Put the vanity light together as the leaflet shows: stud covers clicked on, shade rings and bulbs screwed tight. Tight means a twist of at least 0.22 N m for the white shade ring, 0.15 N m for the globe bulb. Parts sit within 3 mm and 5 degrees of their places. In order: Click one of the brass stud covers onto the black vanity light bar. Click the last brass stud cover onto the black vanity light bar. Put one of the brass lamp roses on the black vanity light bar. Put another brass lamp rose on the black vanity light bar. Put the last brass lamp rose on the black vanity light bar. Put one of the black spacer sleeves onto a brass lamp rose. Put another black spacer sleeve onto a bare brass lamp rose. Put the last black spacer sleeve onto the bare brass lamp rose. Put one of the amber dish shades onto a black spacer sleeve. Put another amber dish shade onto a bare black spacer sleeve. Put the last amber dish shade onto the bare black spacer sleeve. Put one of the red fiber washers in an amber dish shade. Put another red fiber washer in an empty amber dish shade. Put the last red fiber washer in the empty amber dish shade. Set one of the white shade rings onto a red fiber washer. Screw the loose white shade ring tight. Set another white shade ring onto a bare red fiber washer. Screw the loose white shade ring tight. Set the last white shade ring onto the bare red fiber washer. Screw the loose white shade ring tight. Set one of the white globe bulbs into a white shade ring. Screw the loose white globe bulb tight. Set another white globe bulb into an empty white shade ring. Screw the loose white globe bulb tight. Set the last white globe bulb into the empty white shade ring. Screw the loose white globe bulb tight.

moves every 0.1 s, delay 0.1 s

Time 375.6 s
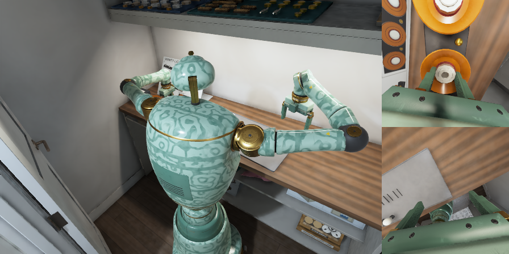C539 R599677456499600498556499417110e615639388 L439721593500600500429500429045e394652537

L500499501501555499500
L500499501501555499500e499500499
L500499501501555498500
L500499501500556498500
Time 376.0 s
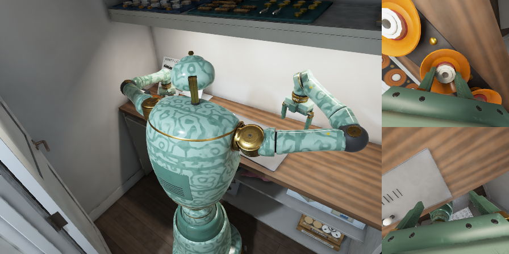C539 R599677456499600498556499417110e615639388 L438721593499600500400499504045e394653537

L500499501500556498500
L500499500500555498500
L500499500500543498500
L500499500500521499500
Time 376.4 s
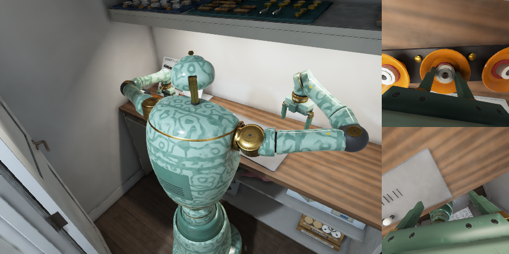C539 R599677456499600498556499417110e615639388 L438721593499600500428499569045e394654537

hold
hold
L500499500499500500510
L500499500499500500509
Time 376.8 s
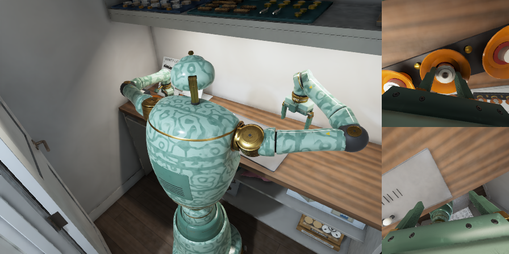C539 R599677456499600498556499417110e615639388 L438721593500600500450499587045e393655537

hold
L500500500500500499500
L500500500500496499500
L500500499500477500500e500495500
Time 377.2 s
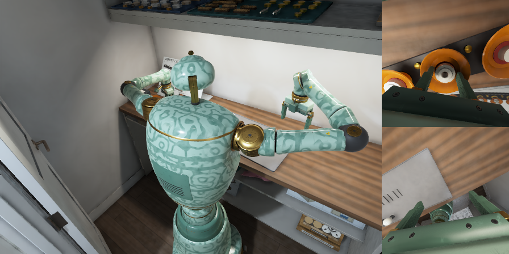C539 R599677456499600498556499417110e615639388 L439721593500600500450500587054e394655537

L500500499500457501500
L500499500500447501500
L499500499499445500500
L499500499499444500500
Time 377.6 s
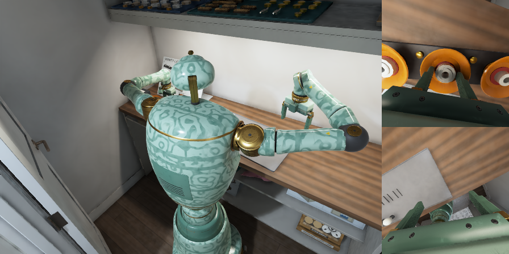C539 R599677456499600498556499417110e615638388 L439721593500600500413500550054e394653537

L499499500500444501500
L500499500500445501500
L501500500500445500500e501495501
L500500499499444500500
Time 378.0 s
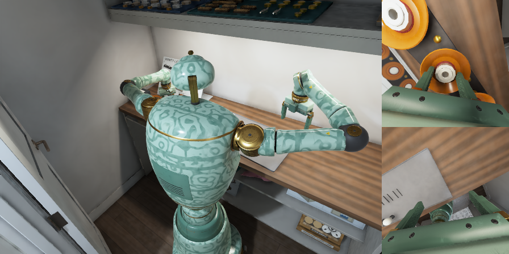C539 R599677456499600498556499417110e615638388 L438721593500600500405500470054e394653537

L500499499499444500500
L499500499499445501500
L500499500499445501500
L500499500500445501500
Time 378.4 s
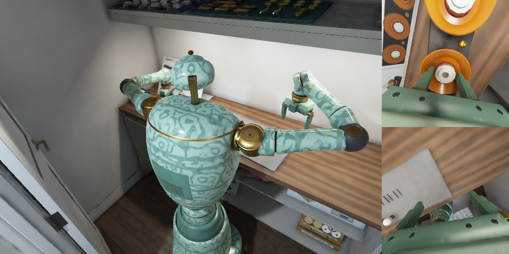C539 R599677456499600498556499417110e615638388 L438721593500600500457500410054e394652537

L500500500500444501500e501495501
L500500499499445500500
L500499500499445500500
L499499500500444500500
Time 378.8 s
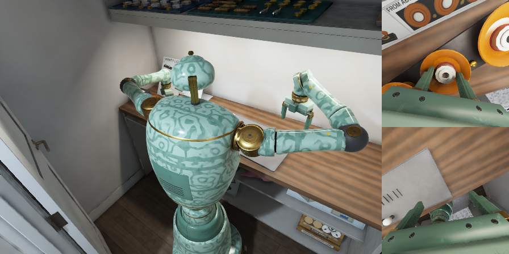C539 R599677456499600498556499417110e615639388 L439721593500600500537500407054e394650537

L500499499500445501500
L500500499499445501500
L500500500499444500500e501494500
L500500500500444500500
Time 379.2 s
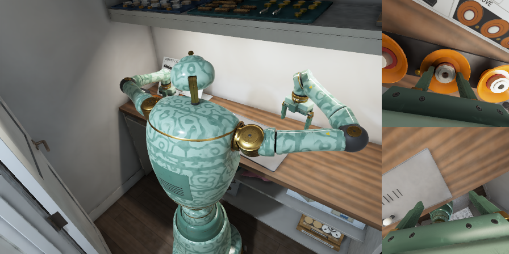C539 R599677456499600498556499417110e615639388 L439721593500600500593500464054e394650538

L500499499500445500500
L500500499499445500500
L500499500499445500500
L500499500499445501500
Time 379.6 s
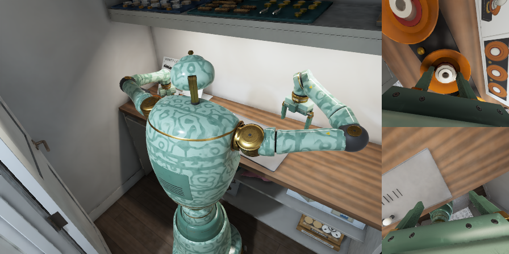C539 R599677456499600498556499417110e615638388 L439721593500600500590500544054e394648538

L500499499500445501500e501495501
L500500499500445501500
L500500500500448500500
L500499500500467500500
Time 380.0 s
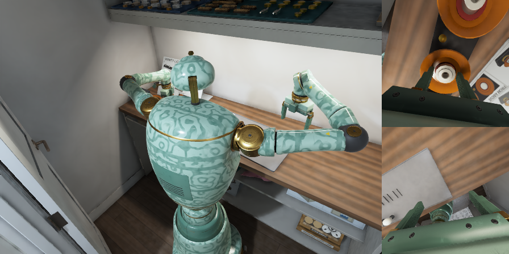C539 R599677456499600498556499417110e615639388 L439721593500600500529500596054e395646538

L499499499500488500500
hold
L499500500500500500485
hold
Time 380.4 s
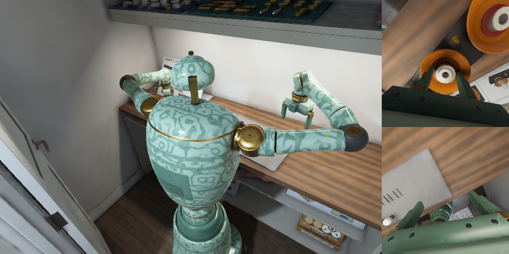C539 R599677456499600498556499417110e615639388 L439721593500600500500500600054e395646538

hold
hold
L500500500500504500500
L500500500500522500492
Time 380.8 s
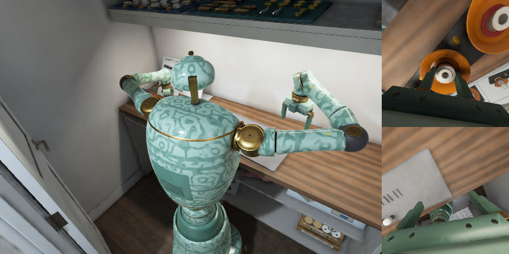C539 R599677456499600498556499417110e615639388 L438721593500600500500500600045e395646538

L500500500500541500500
L500500500500551499500e500501500
L500500500501552499500
L500500500501552499500
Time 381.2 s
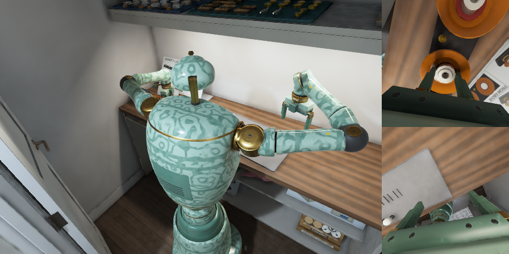C539 R599677456499600498556499417110e615639388 L438721593500600500549500587045e395647538

L500500500501552499500
L500500500501552498500
L500500500501553498500
L500500500501553498500e498501499
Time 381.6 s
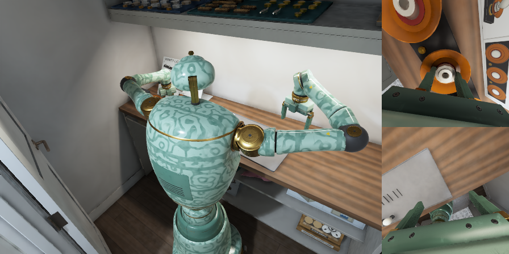C539 R599677456499600498556499417110e615639388 L438721593499600500596501529045e395649538

L500500500500552498500
L500500500500552498500
L500499500500552498500
L500499500499552498500
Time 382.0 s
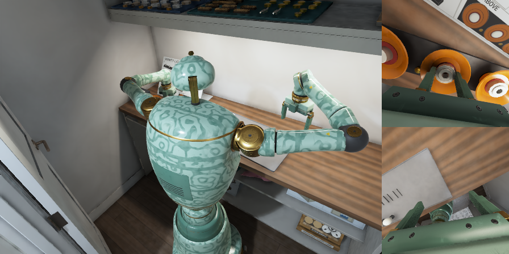C539 R599677456499600498556499417110e615639388 L438721593499600501588502453045e394649538

L500499500499553498500
L500499500499553498500e500500500
L500499500499552499500
L500499500499552499500
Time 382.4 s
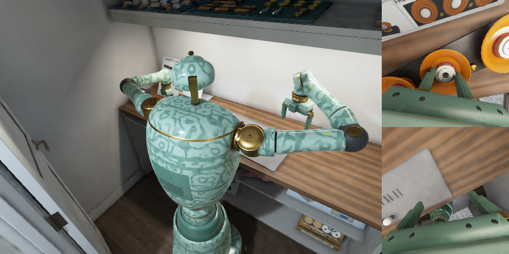C539 R599677456499600498556499417110e615639388 L439721593500600501530501405045e394651537

L500499500500552499500
L500499500500552500500
L500499500500553500500
L500499500500553499500
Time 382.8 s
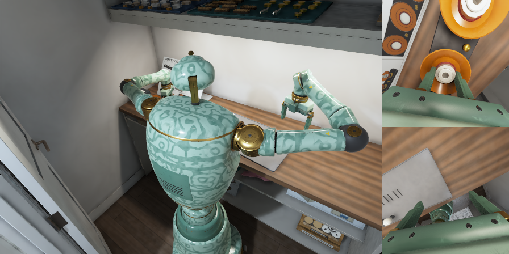C539 R599677456499600498556499417110e615639388 L439722593500600500455500411045e394652537

L500499500500552499500e500499500
L500499500501552499500
L500499500501553499500
L500499500501553499500
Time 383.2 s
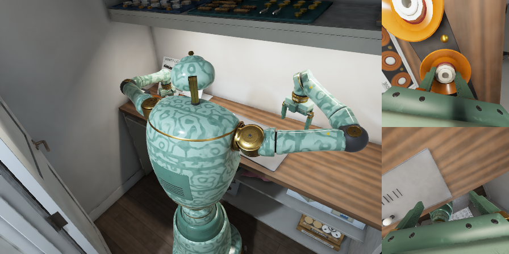C539 R599677456499600498556499417110e615639388 L438722593499600500405499468045e394652537

L500499500501552498500
L500499500501552498500
L500499500500548498500
L500499500500531499500
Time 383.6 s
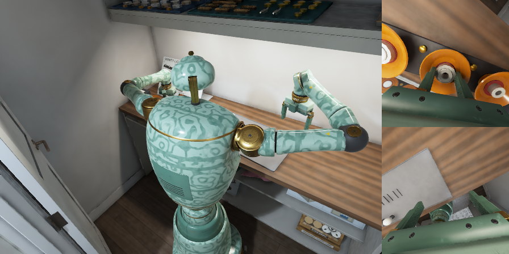C539 R599677456499600498556499417110e615639388 L438722593499600500410499544045e394654537

L500499500500513499500
hold
hold
hold
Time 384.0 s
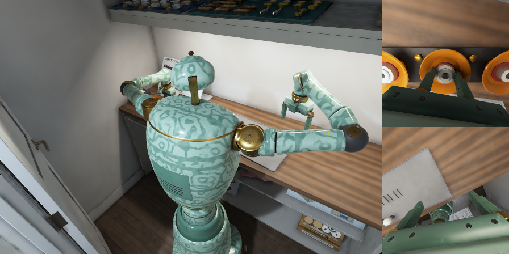C539 R599677456499600498556499417110e615639388 L438722593499600500425499566045e393655537

L500500500500500500500
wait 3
L500500500500500500510
L500500500500500500509
hold
hold
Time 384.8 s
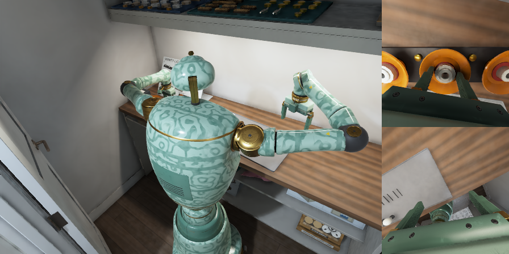C539 R599677456499600498556499417110e615639388 L438722593499600500425499566054e394655537

L499497499
L499492500500501499500
L501485499
L506480497
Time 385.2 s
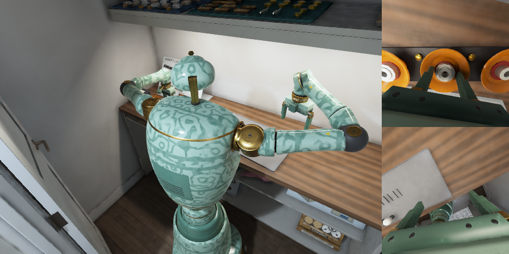C539 R599677456499600498556499417110e615639388 L438720593500600500425500566054e393654537

L516479494500499500505
L529483489499497500500
L540490485499497501500
L546495483500496501500
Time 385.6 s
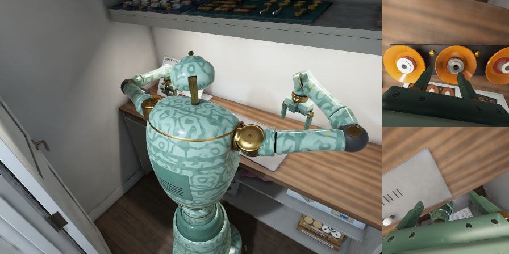C539 R599677456499600498556499417110e615639388 L447712590500600500423500564059e395652538

L548498482500496500500
L549499481500496500500e527496514
L549500482500496500500e530495514
L550499482500495500500
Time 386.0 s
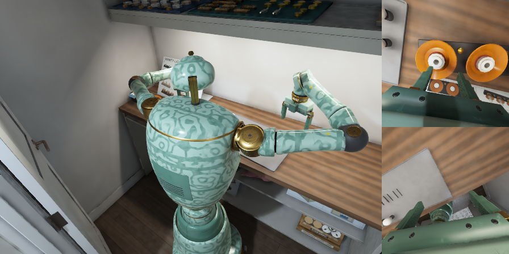C539 R599677456499600498556499417110e615639388 L469711582500600500420500560059e405651544

L550499482500495500500
L550499481500495500500
L550499481500495500500
L550499482500495500500
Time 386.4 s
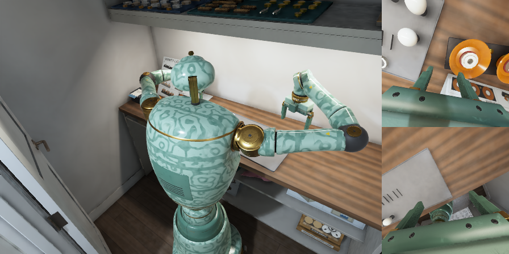C539 R599677456499600498556499417110e615639388 L490711574499600500416500554059e420650549

L550500482500495499500
L550501482500496499500e544496502
L550503482501496500500
L550504482501495500500
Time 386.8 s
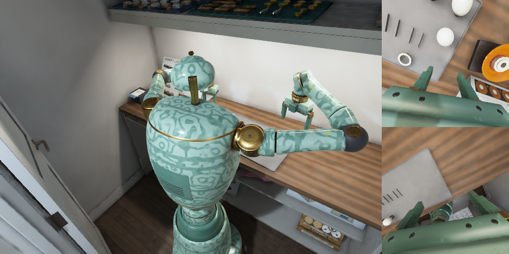C539 R599677456499600498556499417110e615639388 L512712567500600500412500548059e439649551

L549506482500495499500
L549510482500496499500
L545516484501497499500
L536522487501497499500
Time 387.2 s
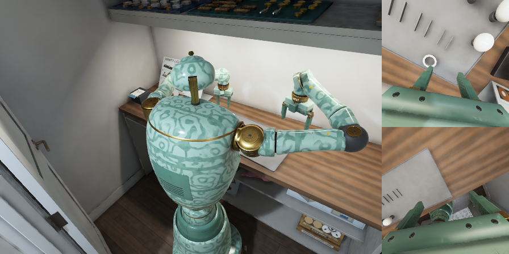C539 R599677456499600498556499417110e615639388 L534716559499600499409500542059e460650549

L524523492
L512519497501498499500
L503514499
L499508500
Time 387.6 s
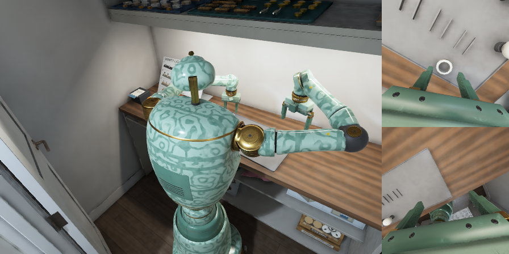C539 R599677456499600498556499417110e615639388 L543725556500600500408500538059e472656544

hold
L500500501
hold
hold
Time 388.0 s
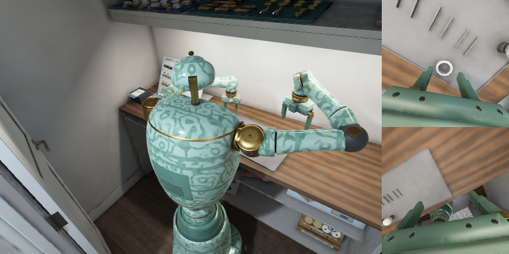C539 R599677456499600498556499417110e615639388 L543726556500600500408500538059e472658544

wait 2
L500503500500501500500
L501507499
L501513499500502500500e504505497
L502516500500503500500e505507496
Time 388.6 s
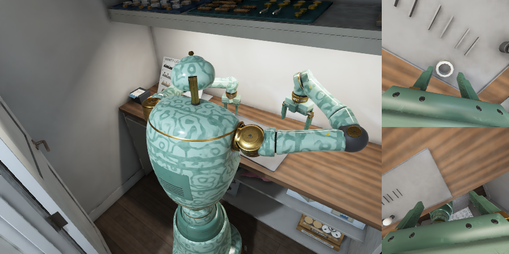C539 R599677456499600498556499417110e615639388 L543728556500600500408500539059e472659544

L501513500
L500509499500501500500
L500504500
L500502500
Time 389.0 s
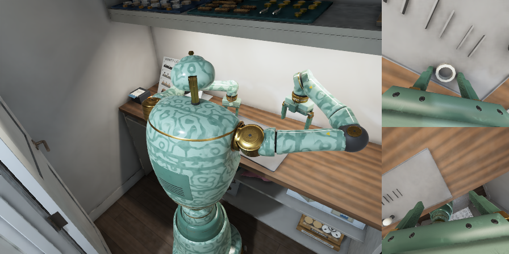C539 R599677456499600498556499417110e615639388 L543734556500600500409500542059e474661543

hold
hold
L499499500500500500480
hold
